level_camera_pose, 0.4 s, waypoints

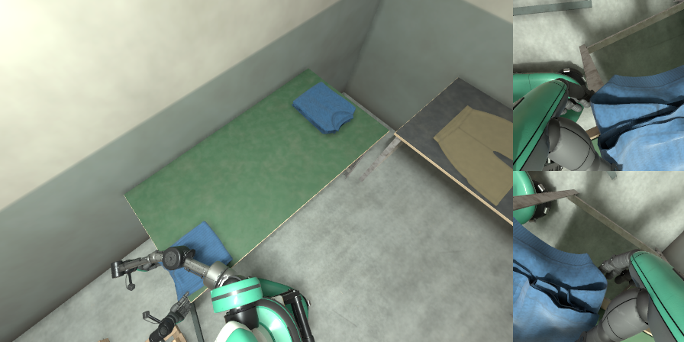R -567 1365 115, 78 38 50, -30 92 -24, 93, tips 15 -7 124, 21 101 125, 4 101 126, -12 101 122, -28 100 104. L -410 1373 -65, 49 36 79, 30 -92 24, 96, tips 15 9 124, 21 -102 125, 4 -103 125, -13 -104 122, -28 -102 103. Base. Camera 1366, -4 91 42, 100 4 0
R358841279578538550470592476093t500500500i500500500m500500500r500500500l500500500 L397843234549536579530408524096t500500500i500500500m500500500r500500500l500500500 B500500500

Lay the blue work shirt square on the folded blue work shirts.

R358840278578538550470592476078t500513503i500492502m500496500r500495500l500496502 L397842234549537579530408524088t500494500i500504500m500505499r500502500l500502501
